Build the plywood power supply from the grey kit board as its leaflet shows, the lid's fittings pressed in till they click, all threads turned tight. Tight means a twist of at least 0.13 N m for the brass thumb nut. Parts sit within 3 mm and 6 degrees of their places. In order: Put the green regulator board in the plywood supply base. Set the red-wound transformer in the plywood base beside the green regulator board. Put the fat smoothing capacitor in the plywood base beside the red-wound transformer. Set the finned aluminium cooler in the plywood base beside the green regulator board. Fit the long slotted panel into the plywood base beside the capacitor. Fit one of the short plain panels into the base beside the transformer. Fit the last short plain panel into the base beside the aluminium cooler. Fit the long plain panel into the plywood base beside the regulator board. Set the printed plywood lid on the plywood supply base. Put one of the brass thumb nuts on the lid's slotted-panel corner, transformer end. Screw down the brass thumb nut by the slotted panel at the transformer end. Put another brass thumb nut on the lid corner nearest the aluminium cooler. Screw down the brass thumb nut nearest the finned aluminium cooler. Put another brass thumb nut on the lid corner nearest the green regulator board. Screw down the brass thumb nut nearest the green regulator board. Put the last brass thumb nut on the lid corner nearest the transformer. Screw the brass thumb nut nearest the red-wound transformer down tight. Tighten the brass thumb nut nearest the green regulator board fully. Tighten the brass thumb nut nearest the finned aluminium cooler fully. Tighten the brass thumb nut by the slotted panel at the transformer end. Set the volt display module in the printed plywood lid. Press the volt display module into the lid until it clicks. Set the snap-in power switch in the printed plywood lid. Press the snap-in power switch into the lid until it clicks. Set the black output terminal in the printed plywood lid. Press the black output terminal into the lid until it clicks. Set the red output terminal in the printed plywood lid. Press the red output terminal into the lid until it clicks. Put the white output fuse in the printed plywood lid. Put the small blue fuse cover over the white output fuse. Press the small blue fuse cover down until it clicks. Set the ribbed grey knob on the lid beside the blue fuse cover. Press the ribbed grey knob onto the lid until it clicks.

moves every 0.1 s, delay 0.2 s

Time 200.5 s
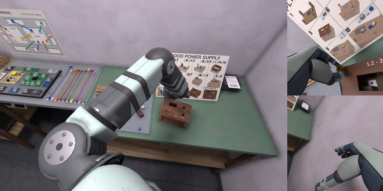C552 R631554207500600500568500573081t513490603i518589604m503590605r489590602e559502209 L532667380499600504519504402006t514475604i513448605m506462559r491465552e509563328 E543552

Lt498488497i503513496
Lt498488497
Lt498487497i503513496
Lt498486497
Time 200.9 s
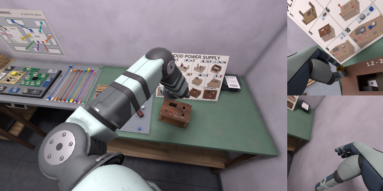C552 R631554207500600500568500573081t513490603i518589604m503590605r489590602e559502209 L532667380499600504519504402005t513474604i514449606m506462559r491465552e509563328 E543552

Li503514496
Lt500486497
Lt501486497i499514495
Lt497498500i502502500
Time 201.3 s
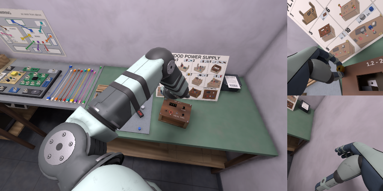C552 R631554207500600500568500573081t513490603i518589604m503590605r489590602e559502209 L532667380499600504519504402003t508472605i520451606m506462559r491465552e509563328 E543552

Lt495501500i503500500
Lt495502500i504499500
Lt499504500i501497499
Lt505506500i496494500
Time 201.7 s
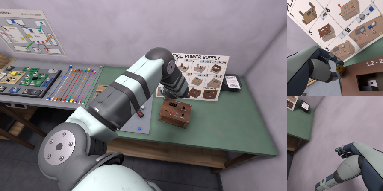C552 R631554207500600500568500573081t513490603i518589604m503590605r489590602e559502209 L532667380499600504519504402001t503471605i524452606m506462559r491465552e509563328 E543552

Lt510506500i490494500
Lt512505500i488495500
Lt509500499i492501499
Lt505493498i497507498
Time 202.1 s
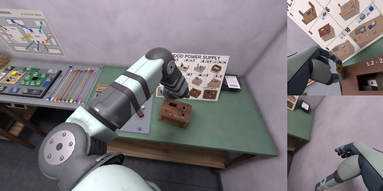C552 R631554207500600500568500573081t513490603i518589604m503590605r489590602e559502209 L532668380499600504519504402010t508477605i519446606m506462559r491465552e509563328 E543552

Lt502487497i501513497
Lt500486497i501514497
Lt498489498i502513497
Lt497489497
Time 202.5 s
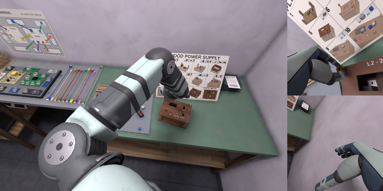C552 R631554207500600500568500573081t513490603i518589604m503590605r489590602e559502209 L532667380499600504519504402006t515474604i514449605m506462559r491465552e509563328 E543552

Lt497488497i503513496
Li503513495
Lt498487497i503513495
Lt499486497
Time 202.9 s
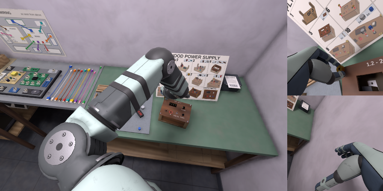C552 R631554207500600500568500573081t513490603i518589604m503590605r489590602e559502209 L532667380499600504519504402005t512474604i515449606m506462559r491465552e509563328 E543552

Li501514496
Lt500485497i500514496
hold
Lt495499499i504502499
